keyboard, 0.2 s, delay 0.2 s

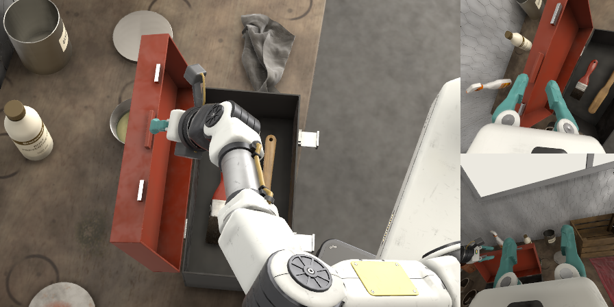R 119 877 745, -99 7 13, 12 -3 99, 72. L -92 1064 480, -53 78 35, 83 55 3, 29. Camera 1445, 1 93 38, 100 -1 0

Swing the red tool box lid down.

R> a1 L> a18 f25 w10 k2 e1 j1
